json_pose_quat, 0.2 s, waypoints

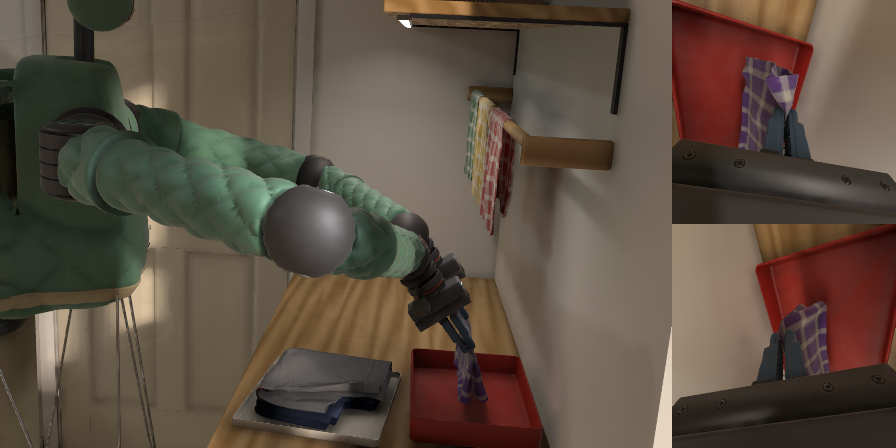R 778 -306 967, 58 -16 -80, -77 21 -60, 5. L 823 -147 966, 57 -16 -81, 78 -22 59, 4. Base. Camera 250 -1641 1529, 19 95 -23, 98 -18 5
{"right": {"position": [0.778, -0.306, 0.967], "rotation": [0.191, -0.576, 0.754, -0.251], "gripper": 0.005}, "left": {"position": [0.823, -0.147, 0.966], "rotation": [0.246, 0.758, 0.573, 0.190], "gripper": 0.004}, "base": [0.000, 0.000, 0.000]}

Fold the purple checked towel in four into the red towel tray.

{"right": {"position": [0.794, -0.324, 0.960], "rotation": [0.204, -0.572, 0.749, -0.266], "gripper": 0.007}, "left": {"position": [0.838, -0.164, 0.959], "rotation": [0.268, 0.751, 0.569, 0.201], "gripper": 0.006}}
